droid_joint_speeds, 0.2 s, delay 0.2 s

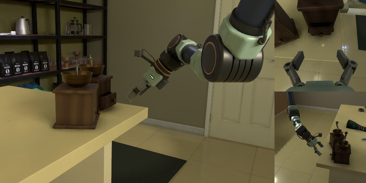R joints -37 29 68 38 -76 -63, 384 464 56, -10 67 -74, 99 14 0, 96. Torso joints 479. Base. Camera -424 31 276, 87 45 -21, 47 -88 3

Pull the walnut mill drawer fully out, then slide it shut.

[-0.03, 0.04, -0.11, 0.00, 0.08, -0.02, 0.42, 0.000, 0.000, 0.000, 0.00]
